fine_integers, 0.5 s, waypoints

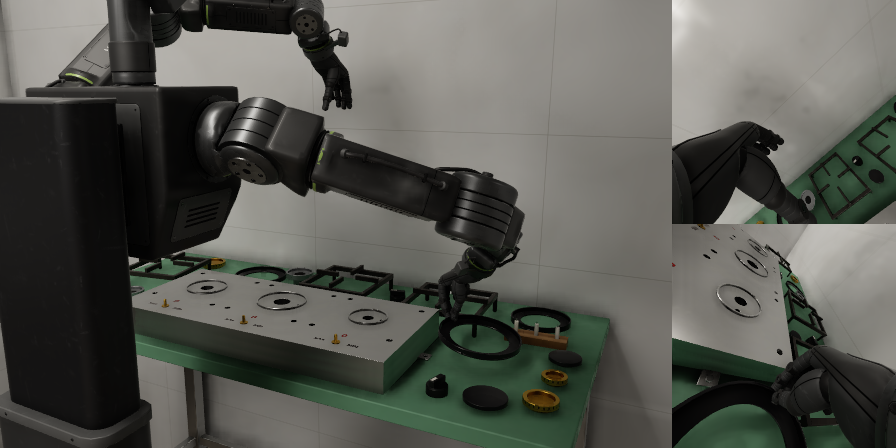R 496 -359 68, 0 -1 -100, 50 87 -1, 0, tips 13 36 104, 20 43 105, 6 44 105, -8 34 49, -18 34 44. L 566 -64 470, 0 0 -100, -100 0 0, 81, tips 13 10 103, 18 -89 104, 3 -90 105, -11 -90 102, -24 -88 86. Base. Camera -631 -715 521, 85 47 -22, 48 -88 -1
49569,-35869,6751,8100,30323,-157,0,1319,3554,10394,2030,4331,10468,562,4367,10455,-798,3364,4926,-1775,3358,4409,56576,-6370,46995,-22221,22205,56,8060,1264,1034,10330,1774,-8905,10425,333,-8955,10524,-1054,-9010,10210,-2366,-8789,8573,0,0,0

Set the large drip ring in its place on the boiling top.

48401,-22706,10078,8191,30360,58,40,1917,7221,7888,1428,2426,9389,297,2509,9250,-800,3448,4790,-1770,3438,4351,56558,-6333,47048,-22218,22203,33,8060,1264,1034,10330,1774,-8905,10425,333,-8955,10524,-1054,-9010,10210,-2366,-8789,8573,1,1,-2
